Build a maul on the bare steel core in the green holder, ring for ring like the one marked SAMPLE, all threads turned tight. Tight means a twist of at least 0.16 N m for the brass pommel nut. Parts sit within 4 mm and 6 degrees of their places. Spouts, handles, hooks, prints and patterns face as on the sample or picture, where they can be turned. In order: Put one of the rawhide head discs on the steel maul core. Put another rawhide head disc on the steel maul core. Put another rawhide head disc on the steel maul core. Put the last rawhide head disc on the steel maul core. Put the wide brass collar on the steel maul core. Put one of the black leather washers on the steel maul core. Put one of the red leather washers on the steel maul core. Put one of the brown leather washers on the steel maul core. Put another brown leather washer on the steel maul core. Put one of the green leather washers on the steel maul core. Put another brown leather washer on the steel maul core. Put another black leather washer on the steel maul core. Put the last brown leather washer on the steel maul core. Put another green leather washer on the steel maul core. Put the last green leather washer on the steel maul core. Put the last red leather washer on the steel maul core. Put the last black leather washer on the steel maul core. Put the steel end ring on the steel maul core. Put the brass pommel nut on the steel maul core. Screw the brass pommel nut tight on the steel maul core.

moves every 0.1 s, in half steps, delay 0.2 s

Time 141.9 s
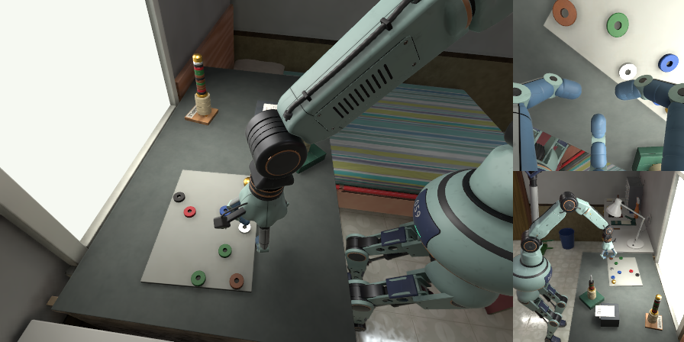C547 R505621316496600502489497599041t500471633i524514633m475514632e571500329

R467544443
R478534460498500500500
R490518481
R497506494
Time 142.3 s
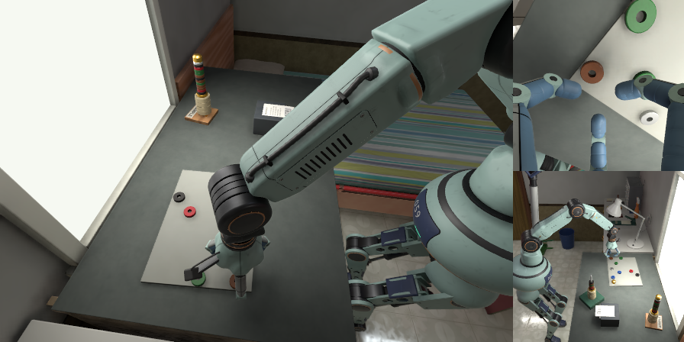C547 R496631299500600501489499599041t500471633i524514633m475514632e562515320

hold
hold
R504520502
R506540503
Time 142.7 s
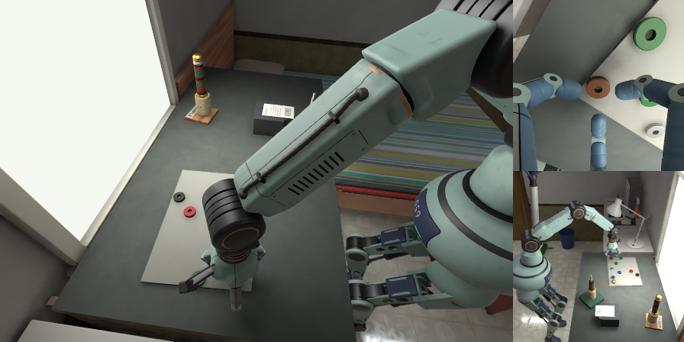C547 R495634297500600500489500599041t500471633i524514633m475514632e561518318

R504542504
R502532502
R500516500500500500500
R500506500
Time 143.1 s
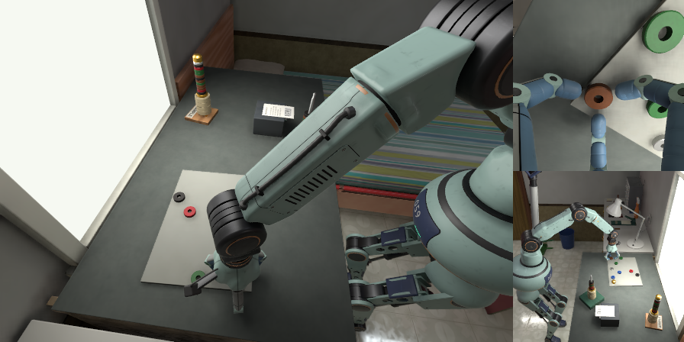C547 R496641297500600500489500599041t500471633i524514633m475514632e559521318

Ri501500500
hold
Rt500507500i496498501m504498501
Rt500506500
hold
Rt500499499i496497500m504498500
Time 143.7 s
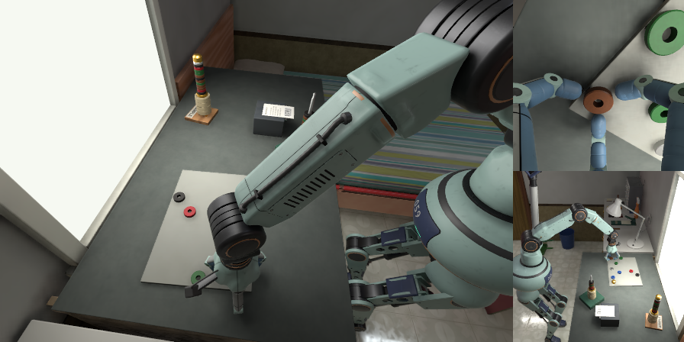C547 R496642297500600500489500599039t500473633i524514632m476514632e558522318

Ri496497500m504498500
Ri496497500m504498500
Rt500499500i496498500m504498500
Rt500502499i498499499m502499499
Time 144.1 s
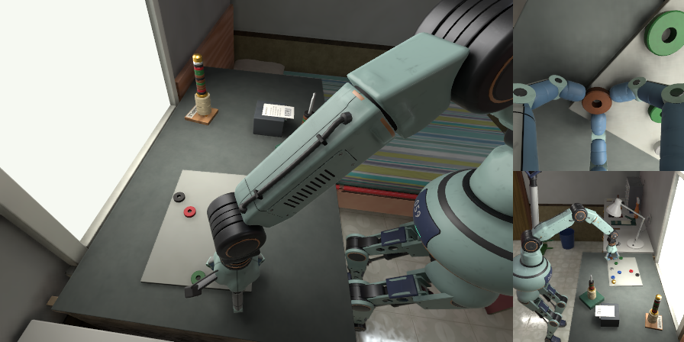C547 R496642297500600500489500599030t500475633i519511632m481511632e558522318

Rt500506497i494497496m505497496
Rt500509496i491495494m509495494
Ri491495494
hold
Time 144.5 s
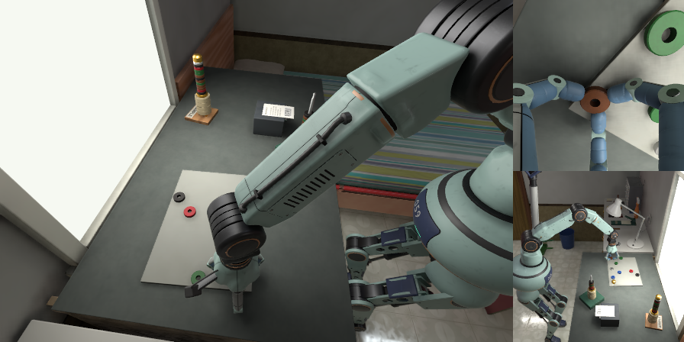C547 R496642297500600500489500599026t500476632i517509632m483510632e558522318

hold
R502482504
R505460510
R512440525
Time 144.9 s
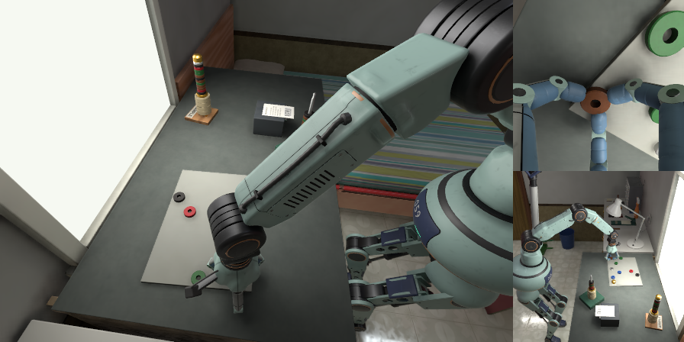C547 R496642297500600500489500599025t500477632i516510631m483510631e558522318

R520430542
R527428560
R534434569
R536438573
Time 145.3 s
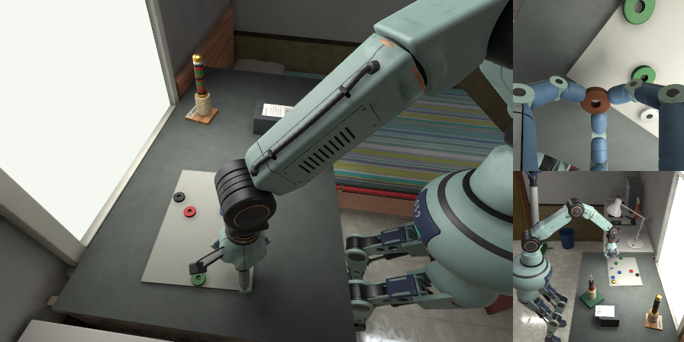C547 R499628304499600500489500599025t500477632i516510631m483510631e563512322

R537440577
R537444581
R539446583
R539450581
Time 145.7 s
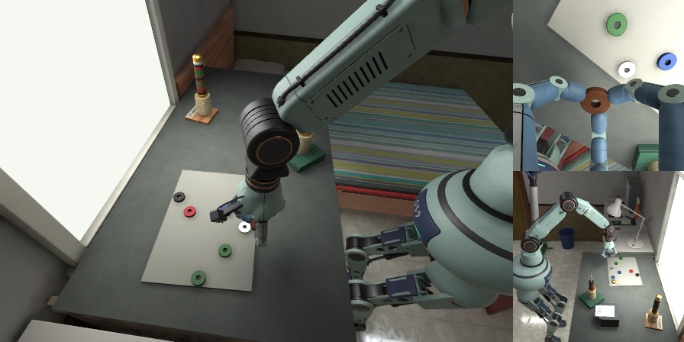C547 R507615321499600500489500599025t500477632i516510631m483510631e572498331

R541450583
R541452583
R539454585
R539456585
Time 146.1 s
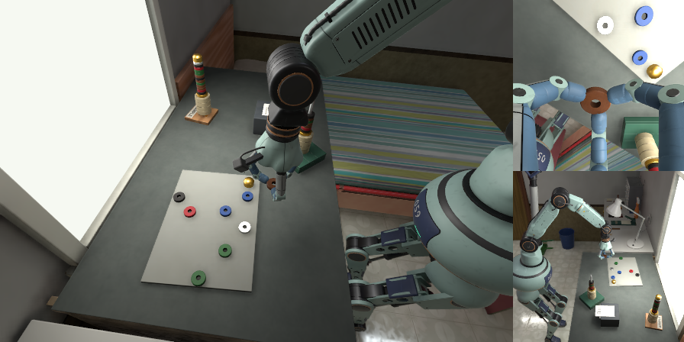C547 R516604340499600500489500599025t500477632i516510631m483510631e583488339

R542456587
R542458587
R542458587
R542462587
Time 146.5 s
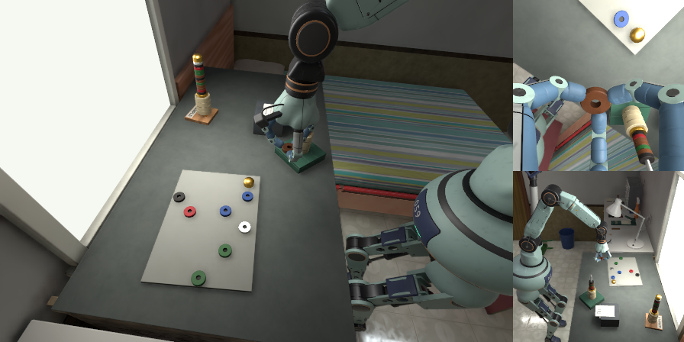C547 R524594359499600500489500599025t500477632i516510631m483510631e593482346

R544464587
R544468589
R544470591
R542478589
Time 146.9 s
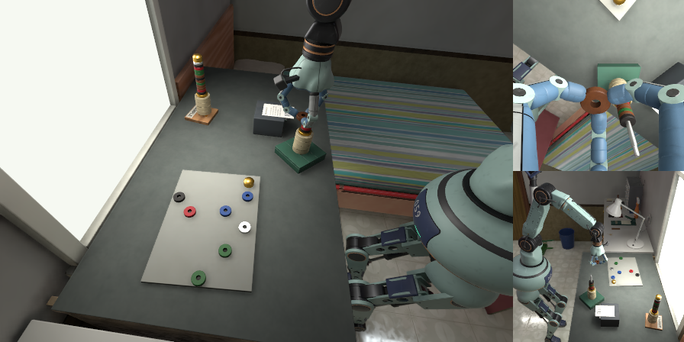C547 R533585378500600500489500599025t500477632i516510631m483510631e601478350

R539484585
R532492572
R525498552
R515500529t500507496i492494495m508494495
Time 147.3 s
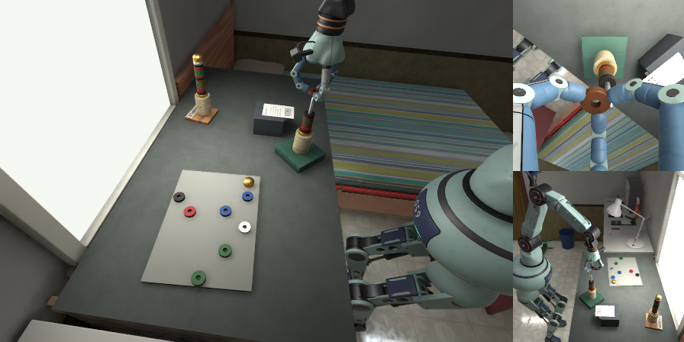C547 R542581398500600500489500599025t500477632i516510631m483510631e605477354

hold
hold
hold
R496510502
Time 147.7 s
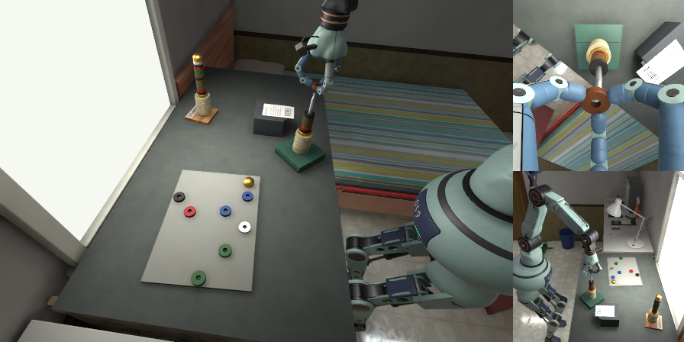C547 R544581403500600500489500599025t500477632i516509632m483510631e606477357

R496520504
R496520504
R498514502
R500514500
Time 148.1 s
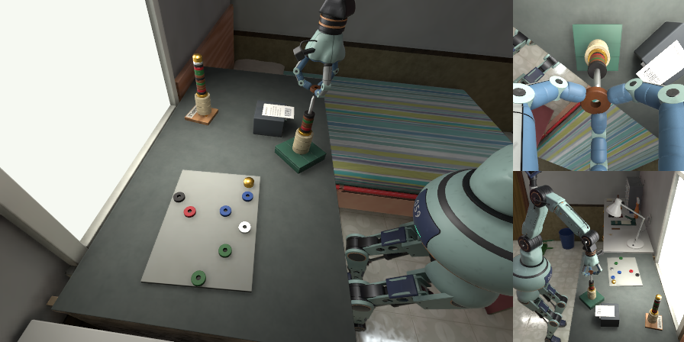C547 R544583404500600500489500599025t500477632i516509632m483510631e604478357

R500518498
R500528500
R500538500
R500548500
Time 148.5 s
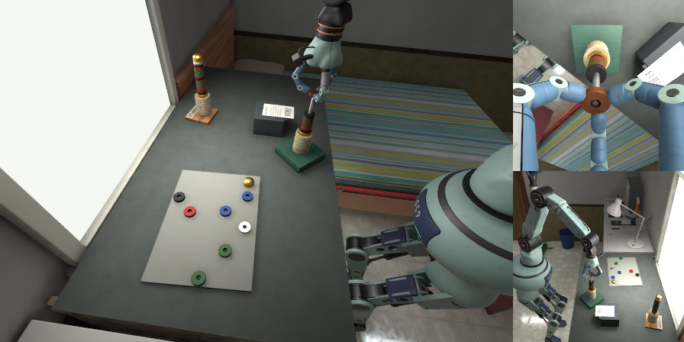C547 R543587404500600500489500599025t500477632i516509632m483510631e603479359

R500554500
R500546500
R500534500
R500516500
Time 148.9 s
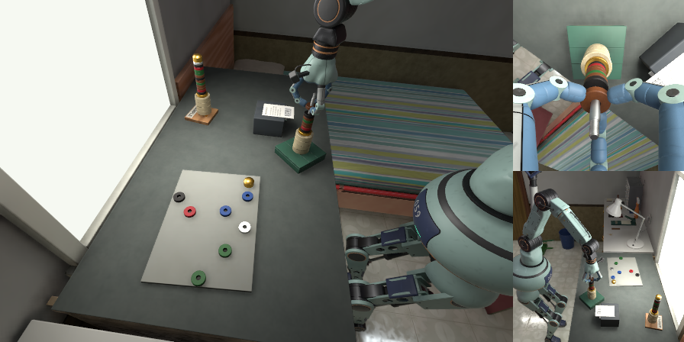C547 R544598404500600500489500599025t500477632i516509632m483510631e599482361

hold
R500502500
hold
Rt500506497i494495496m506495496
Rt500502499i498498499m502498499
R500500500t500499500i501500500m499500500
R500498500t500497500i503502500m497502500
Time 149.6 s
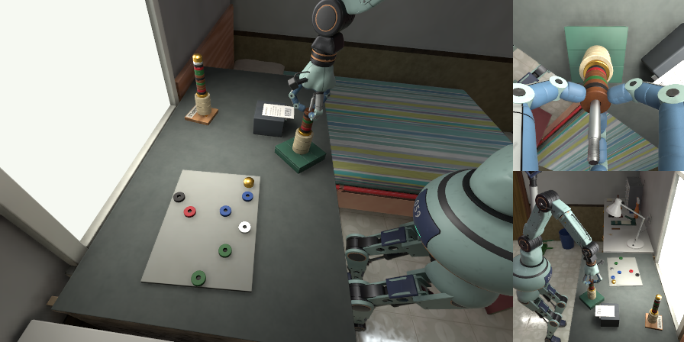C547 R543601404500600500489500599025t500477631i516509632m483510631e597483363

R500494500t500495501i504503500m495503500
R500482498t500494501i508504500m493504500
R499470490t500498501i506503501m495503501
R495470462m497501501
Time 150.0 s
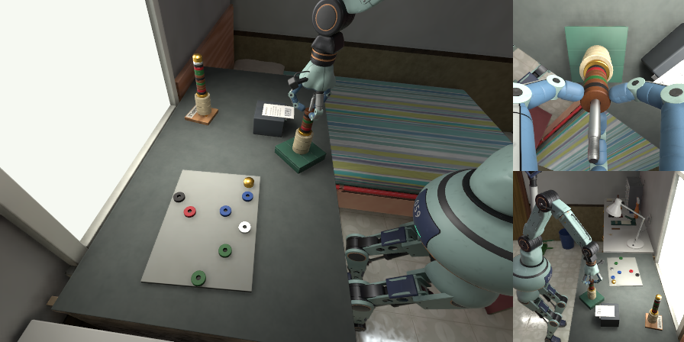C547 R543600404500600500489500599031t500473632i519511632m481512631e597483362

R488476431
R475490414
R462506409
R454518414
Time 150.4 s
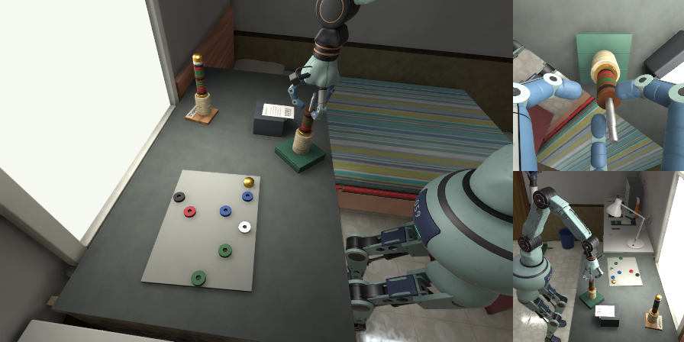C547 R542594395500600501489499599041t500471633i524514632m476514632e601480357

R449524416
R445526418
R443530419
R443532423
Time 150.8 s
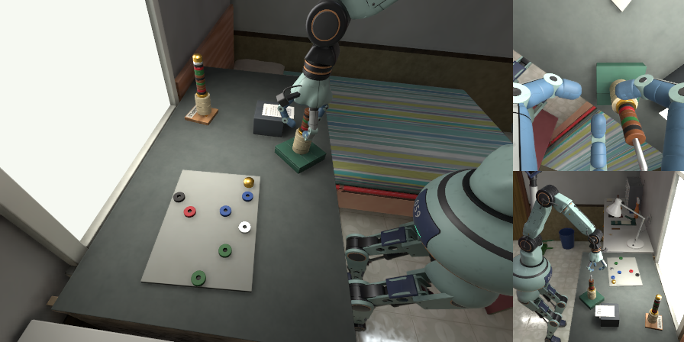C547 R533597376500600501489499599041t500471633i524514633m475514632e597481351

R443534423
R441536425
R441538425
R442540427
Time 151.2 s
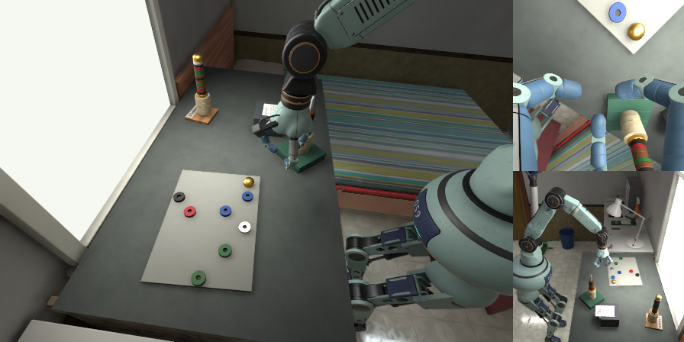C547 R521604358500600501489499599041t500471633i524514633m475514632e587486347

R442542427
R442544429
R442544431
R442546431
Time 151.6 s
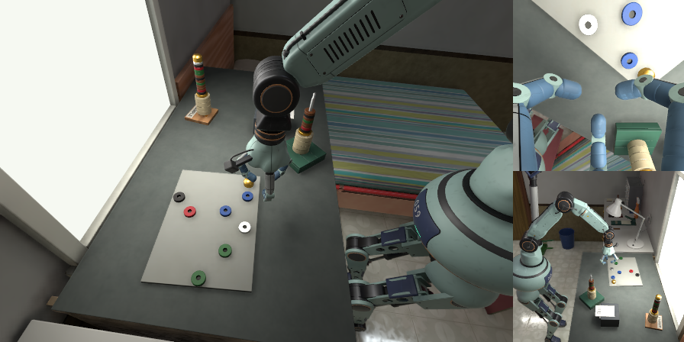C547 R509613341500600501489499599041t500471633i525514633m475514632e575495341

R444550431
R450552436
R455552442
R464544455
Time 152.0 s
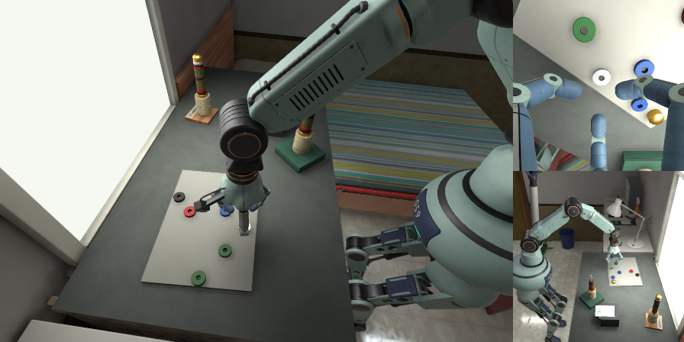C547 R496623326501600501489499599041t500471633i525514633m475514632e565508333

R475534468
R488518483
hold
hold
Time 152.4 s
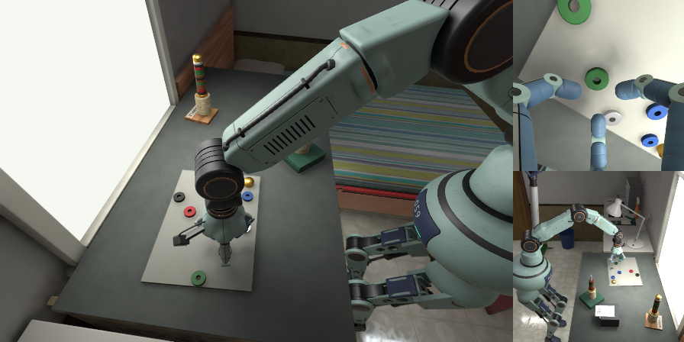C547 R488633315500600501489499599041t500471633i525514633m475514632e558520327

hold
hold
hold
R500520502
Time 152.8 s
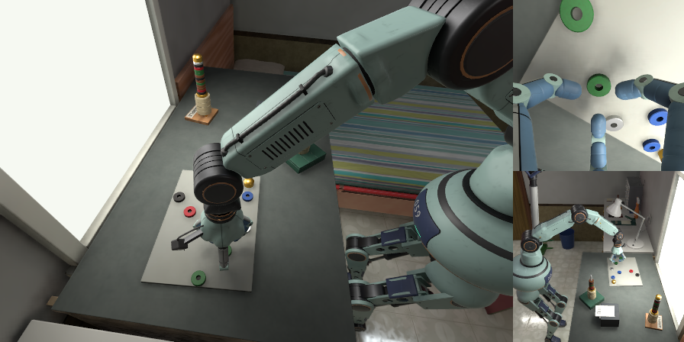C547 R488634314500600500489500599041t500471633i525514633m475514632e558521327

R500540502
R500542500
R500532500
R500516500
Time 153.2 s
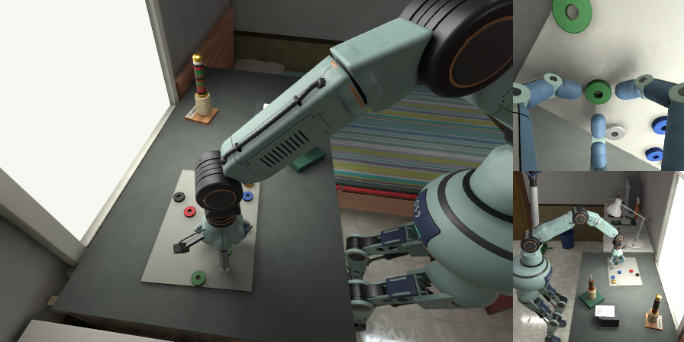C547 R488639315500600500489500599041t500471633i525514633m475514632e557523327

hold
hold
Rt500506500i496498500m504498500
hold
Rt500505500i496498500m504498500
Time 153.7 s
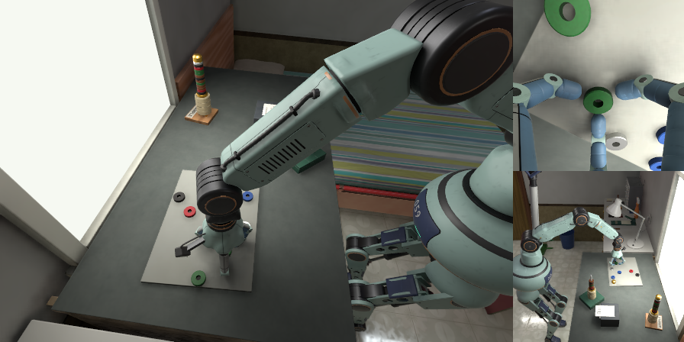C547 R488642314500600500489500599040t500472633i524514632m476514632e555526327

Rt500503500i496498500m504498500
R500502500t500502500i496498500m504498500
Rt500502500i496498500m504498500
Rt500499499i498499499m502499499
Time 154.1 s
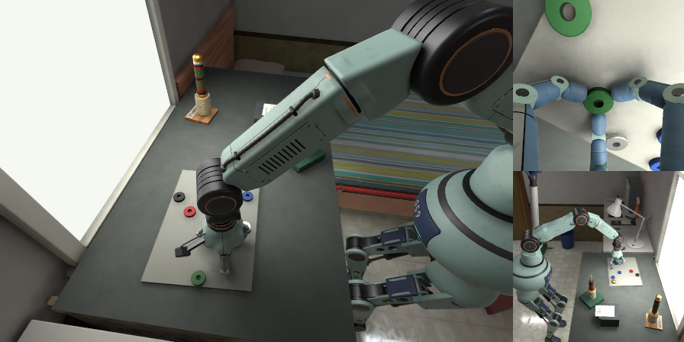C547 R488642314500600500489500599029t500478632i520511632m480511632e555526327

Rt500502498i495497497m505497497
Rt500506496i491495494m509495494
Rt500507496i490495494m509495494
Rt500508497i490494495m510494495
Rt500507497
